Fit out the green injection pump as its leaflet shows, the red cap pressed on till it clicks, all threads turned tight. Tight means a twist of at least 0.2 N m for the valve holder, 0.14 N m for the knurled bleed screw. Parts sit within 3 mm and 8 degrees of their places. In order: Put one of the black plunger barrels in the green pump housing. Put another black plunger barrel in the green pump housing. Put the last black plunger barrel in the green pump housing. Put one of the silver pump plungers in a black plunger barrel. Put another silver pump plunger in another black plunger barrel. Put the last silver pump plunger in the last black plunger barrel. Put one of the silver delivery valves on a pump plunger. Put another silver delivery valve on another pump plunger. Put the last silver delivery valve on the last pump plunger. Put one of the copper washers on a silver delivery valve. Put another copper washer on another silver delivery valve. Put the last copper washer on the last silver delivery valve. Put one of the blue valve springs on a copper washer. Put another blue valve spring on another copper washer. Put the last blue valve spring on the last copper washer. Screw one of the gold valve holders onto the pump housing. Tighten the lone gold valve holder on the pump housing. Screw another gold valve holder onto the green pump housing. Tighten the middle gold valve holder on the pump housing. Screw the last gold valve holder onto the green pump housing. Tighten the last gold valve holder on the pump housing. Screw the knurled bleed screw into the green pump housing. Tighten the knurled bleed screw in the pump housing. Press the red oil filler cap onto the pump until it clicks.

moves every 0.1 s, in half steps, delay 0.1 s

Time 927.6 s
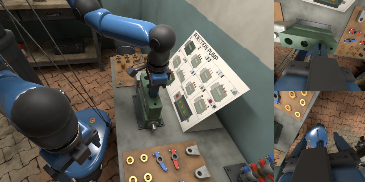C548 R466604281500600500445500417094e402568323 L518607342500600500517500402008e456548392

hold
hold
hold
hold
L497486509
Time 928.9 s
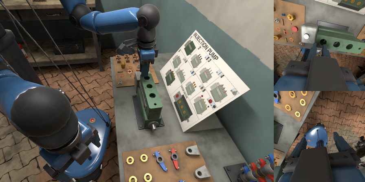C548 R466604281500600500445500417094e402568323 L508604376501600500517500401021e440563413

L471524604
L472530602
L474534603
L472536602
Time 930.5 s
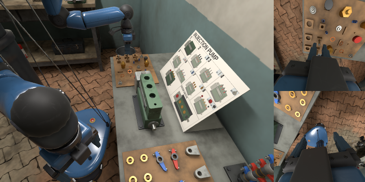C548 R466604281500600500445500417094e402568323 L488627448500600500517500402021e410568428

hold
L500516500
L502530501
L502532501
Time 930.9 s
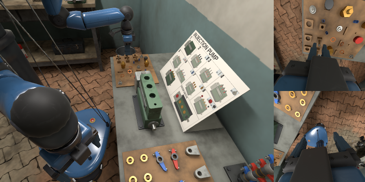C548 R466604281500600500445500417094e402568323 L488631448500600500517500402021e411568428

L500524500
L500514500
hold
hold
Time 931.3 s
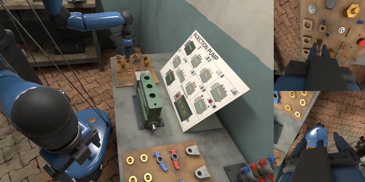C548 R466604281500600500445500417094e402568323 L488634448500600500517500402021e411568428

L500498500500500500486
hold
hold
hold
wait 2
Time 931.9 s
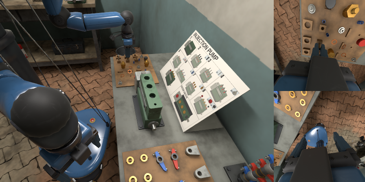C548 R466604281500600500445500417094e402568323 L488634448500600500517500402008e411568428

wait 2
L500482500
L500464500
L499454497
L501448490
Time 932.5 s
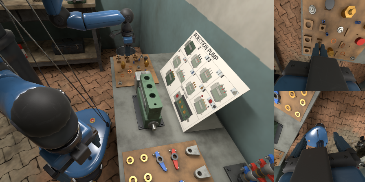C548 R466604281500600500445500417094e402568323 L488629448500600500517500402008e411568428

L510450467
L517456442
L523460423
L527460412
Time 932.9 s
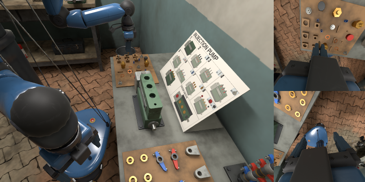C548 R466604281500600500445500417094e402568323 L491619439500600501517501402008e413568428

L527460408
L527462408
L527462408498500499500
L527462406497500497500
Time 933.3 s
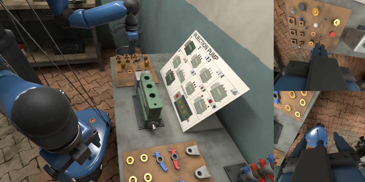C548 R466604281500600500445500417094e402568323 L497610419500600501517501402008e420568427

L529462406496500494500
L529462406496500494500
L527460406496500494500
L527460406496500494500
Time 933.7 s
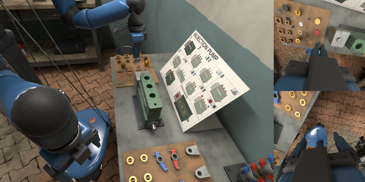C548 R466604281500600500445500417094e402568323 L503602398504600499517498402008e430566422

L529462408
L527464408496500499500
L527474406
L528486404499502502500
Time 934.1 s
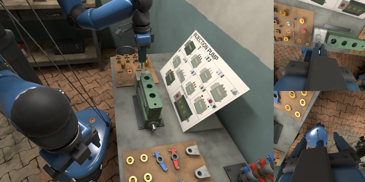C548 R466604281500600500445500417094e402568323 L510594378507600497517496402008e441562413

L525494407501502504500
L522500416500500506500
L516504438502500507500
L510506461504500506500
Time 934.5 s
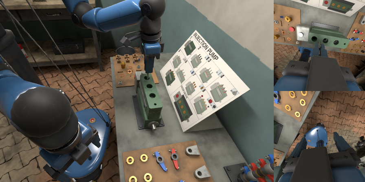C548 R466605280500600500445500417094e402568323 L515593357502600499517499401008e451555402

L504504482503500503500
hold
hold
hold
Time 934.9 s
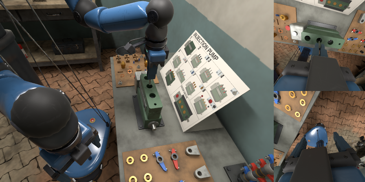C548 R466604281500600500445500417094e402568323 L516594355500600500517500401008e452554400

hold
L500510500
L500522500
L500530500
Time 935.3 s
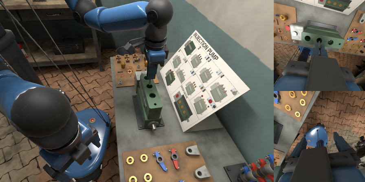C548 R466604281500600500445500417094e402568323 L516595355500600500517500401008e452554400

L500530500
L500530500
L500530500
L500526500
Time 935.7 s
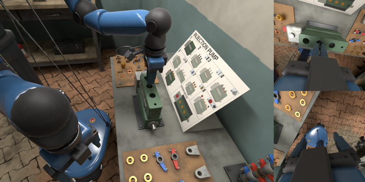C548 R466604281500600500445500417094e402568323 L516602355500600500517500401008e451555400

L500522500
L499514502
hold
hold
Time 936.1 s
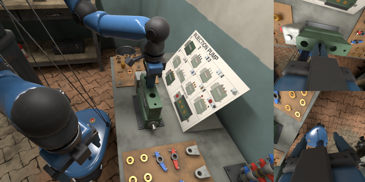C548 R466604281500600500445500417094e402568323 L516607355500600500517500401008e451555401

L498498499
hold
hold
L500500500499500502507
hold
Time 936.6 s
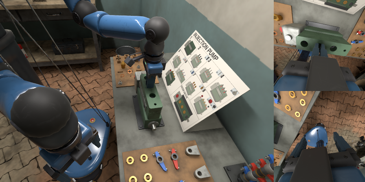C548 R466604281500600500445500417094e402568323 L516607355500600500517500401008e451555401

hold
hold
hold
hold
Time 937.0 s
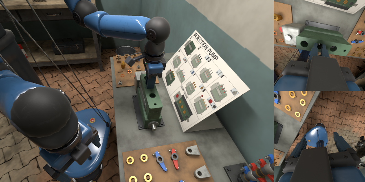C548 R466604281500600500445500417094e402568323 L516607355499600500517500401015e451555401

hold
hold
L497486508
L491476518500500500506
L481482542
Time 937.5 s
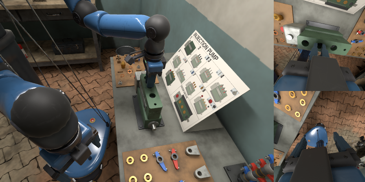C548 R466605281500600500445500417094e402568323 L515604357500600500517500401015e450556402

L470494566
L462500582
L459504590
L459510591
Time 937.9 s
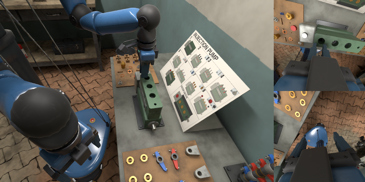C548 R466604281500600500445500417094e402568323 L506604376500600499517499401021e440562412

L457516591
L457524589
L459530590
L459532590
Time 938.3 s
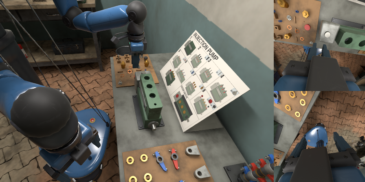C548 R466604281500600500445500417094e402568323 L498608393500600499517499401021e426567423

L459532590
L459532590
L460532588
L460532588
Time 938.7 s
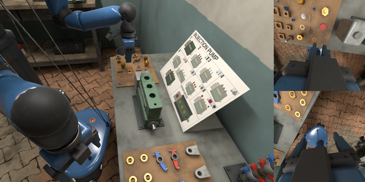C548 R466604281500600500445500417094e402568323 L489615413500600499517499401021e412568428

L460532588
L460532588
L460532588
L461530584
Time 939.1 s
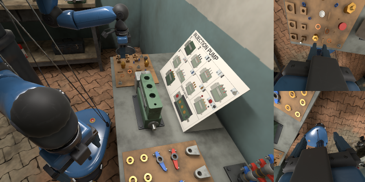C548 R466604281500600500445500417094e402568323 L480622432500600499517499401021e401568428

L467528575
L475520557
L485514537
L493506519
